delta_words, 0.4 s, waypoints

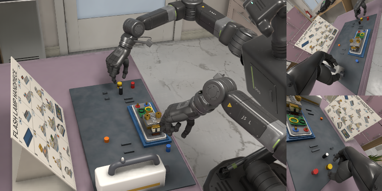R -73 897 1317, 0 100 0, -65 0 -76, 24, tips 15 19 124, 15 72 125, 6 43 73, -10 40 65, -21 39 58. L 128 769 850, 0 100 -1, 93 -1 -36, 25, tips 15 -27 124, 24 -67 125, 6 -67 125, -10 -40 66, -22 -39 59. Camera 950, 2 60 80, 100 -3 0

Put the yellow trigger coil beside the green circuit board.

R down 22 near 1 tipaway 0 close 8t500506500i500493500m500500502r500500502l500500501 L right 0 close 1t500500500i500500500m500500500r500500500l501500500
